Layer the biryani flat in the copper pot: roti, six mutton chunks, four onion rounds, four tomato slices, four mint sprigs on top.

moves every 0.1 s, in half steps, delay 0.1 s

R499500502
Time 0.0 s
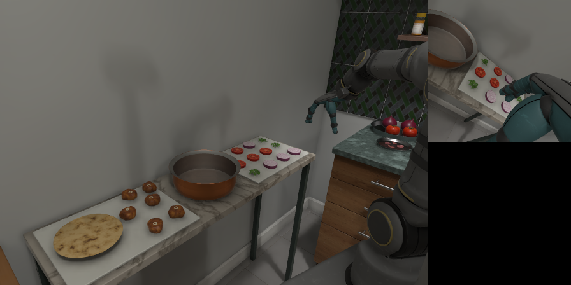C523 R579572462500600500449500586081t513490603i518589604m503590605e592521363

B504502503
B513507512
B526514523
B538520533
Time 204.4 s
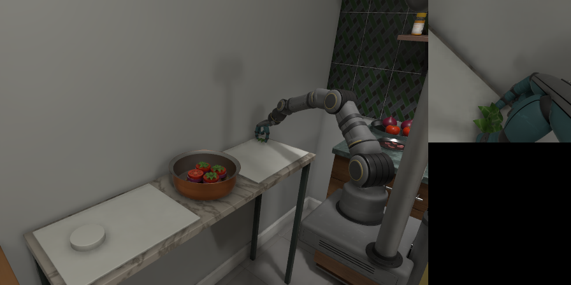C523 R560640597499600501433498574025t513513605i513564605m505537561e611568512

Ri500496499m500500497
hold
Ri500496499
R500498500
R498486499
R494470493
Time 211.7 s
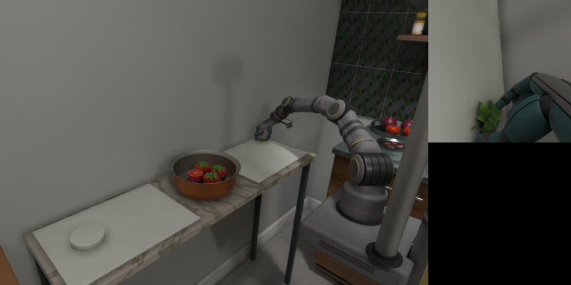C523 R561640598497597525400499491026t513512605i512564605m505537561e619581520

hold
Rm500500498
hold
R498498499
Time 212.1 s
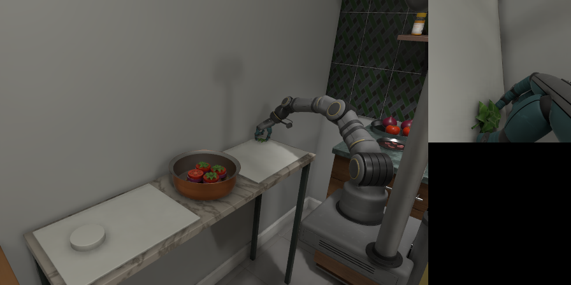C523 R561640598497597525400499491025t513513605i513564605m505537558e619581520

R498486499
R494470493
R477458468
R457454439500498500500
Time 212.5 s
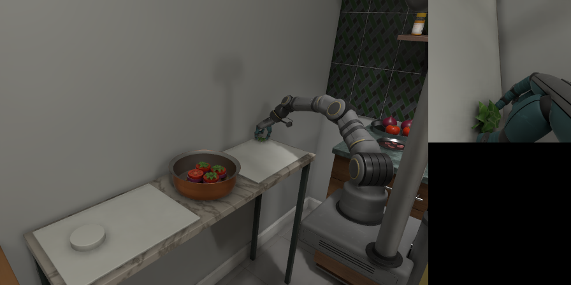C523 R560638598497597525400499491025t513513605i513563605m505537557e619580520

R439456416
R432458406500496500500
R429460400
R429460400
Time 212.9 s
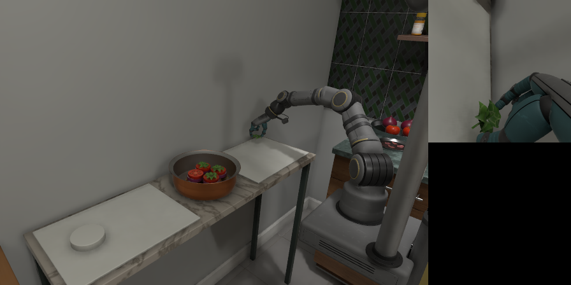C523 R551630584496597526401499490024t513513605i513563605m505537557e618568513

R429460400500498500500
R430460401500496500500
R429462400t501505499
R427466399497496501500
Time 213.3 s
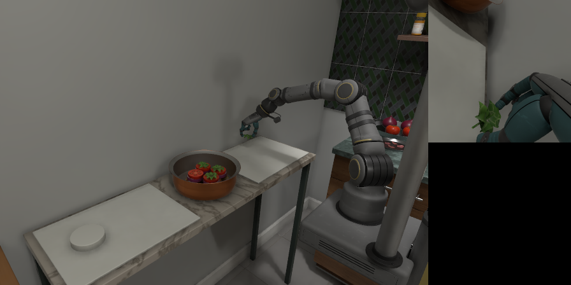C523 R538623566496596526401499488024t513513605i513563605m505537557e616557503

R428474397
R428480397498496499500
R428488397500496500500
R426494397
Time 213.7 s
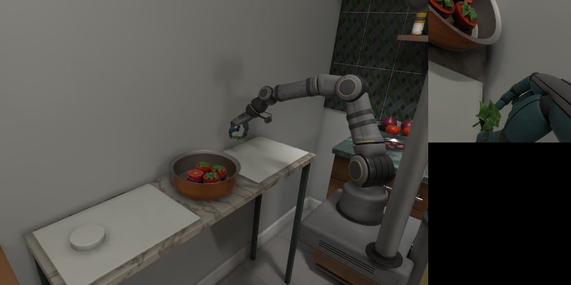C523 R524617547495597525401499486023t513514604i513563605m505537557e611552494

R426498397499498502500
R426498397500496500500
R426500397500496500500
R426500397
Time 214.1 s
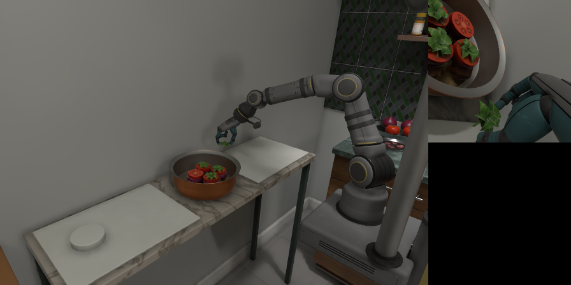C523 R510617527495597525401499485023t513514604i513563605m505537557e605550488

R426500397499498502500
R426498397499496502500
R429498400
R434500407
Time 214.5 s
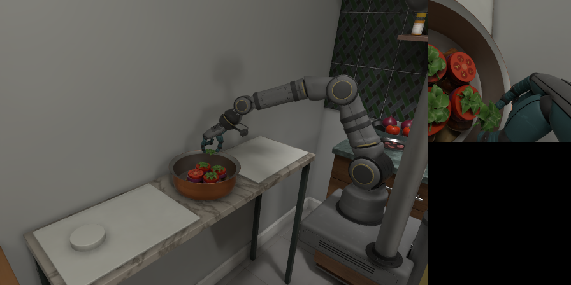C523 R496617508494597525402498483023t513514604i513563605m505537557e597551482

R449500429500498500500
R466500454
R484498477
hold
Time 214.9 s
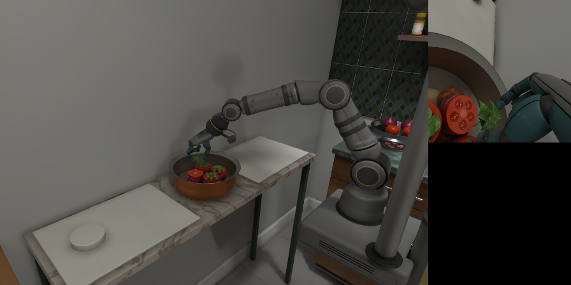C523 R486617494494597525402499481023t513515604i513563605m505537557e590553478

hold
hold
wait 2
R503498503
hold
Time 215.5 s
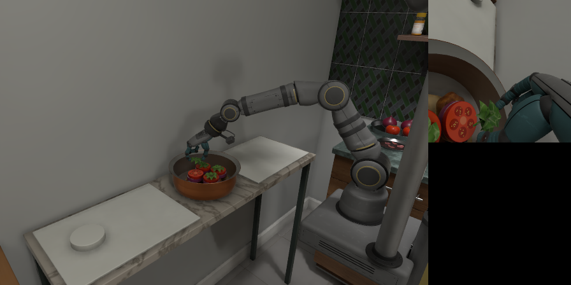C523 R485617493494597525402499481023t513515604i513563605m505537557e589553478

hold
R501500503
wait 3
R501510503t499503500i500496500
R501524503
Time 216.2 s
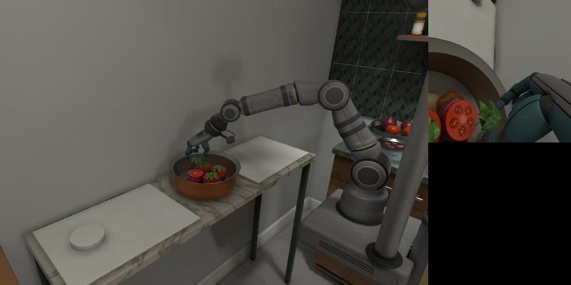C523 R486617493494597525402499481023t513515604i513563605m505537557e589553478

R501540503
R501548503
R501544503
R501534503i500497500
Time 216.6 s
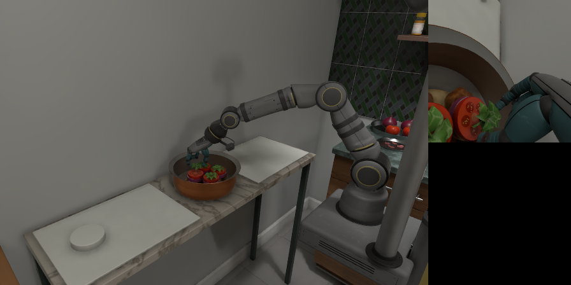C523 R486624493494597525402499481023t512514604i513563605m505537557e588554478

R500518500t500501500i500499500
R502508501t500499500i500501500
Rt500498500i500501500
Rt500498500i500502500
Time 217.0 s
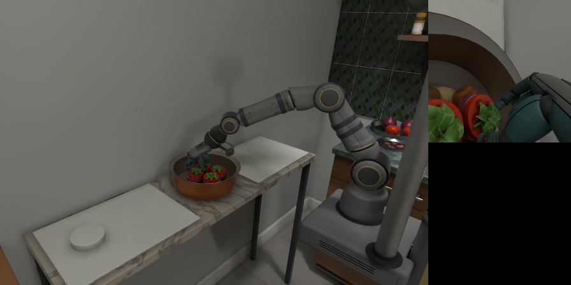C523 R486628493494597525402499481024t512513605i512564605m505537557e587555479

Rt500497500i500503500
Rt500495500i500506500m500500501
Rt500495500i500506500m500500503
Rm500500504
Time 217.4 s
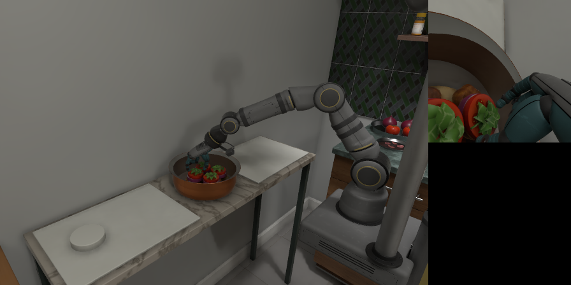C523 R486628493494597525402499481030t512510605i512568605m505537558e587555479

hold
Rm500500502
hold
hold
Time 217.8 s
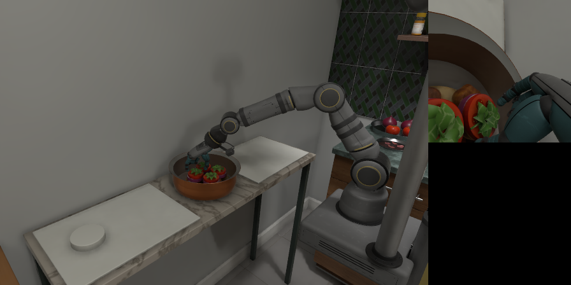C523 R486628493494597525402499481034t512507605i512571605m505537562e587555479

hold
hold
hold
hold
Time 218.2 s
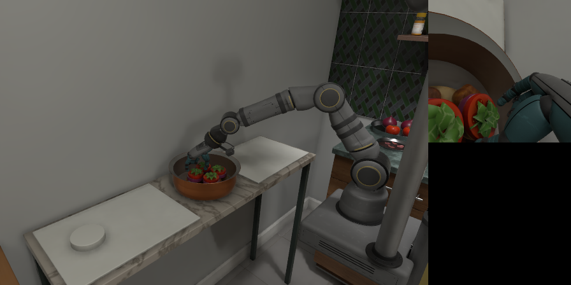C523 R486628493494597525402499481034t512507605i512571605m505537562e587555479

hold
R500486500
R502468501
R509440495
R520420485t500497500i500503500
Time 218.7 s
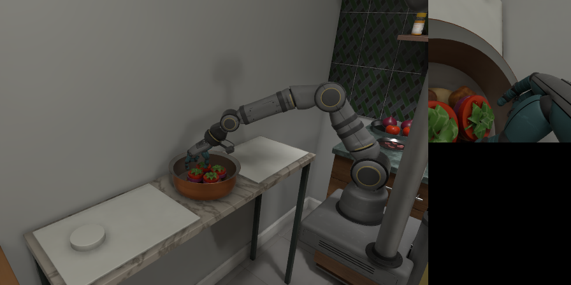C523 R486624493494597525402499481034t512507605i512571605m505537562e587555479

R540416463t500492500i500509500
R558426443t501486500i501514500
R573440430t501485498i501515498
R579450426t501490498
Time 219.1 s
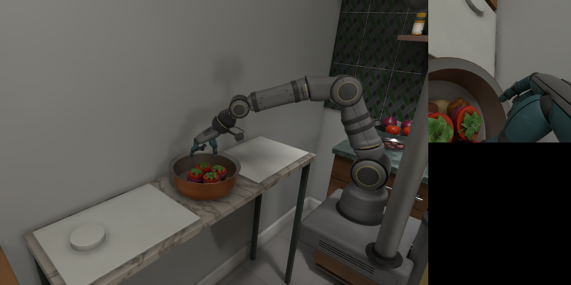C523 R493610486493597525402498481050t512497605i513583605m505537562e596548474

R579456426i500504499
R572460432
R556470448
R538480464
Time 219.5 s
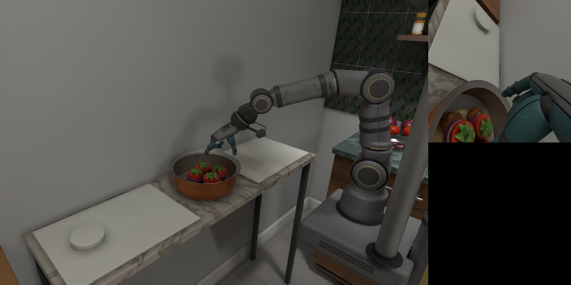C523 R507602472493597525402498481060t513490603i513589604m505537562e611542463

R518488484
hold
hold
hold
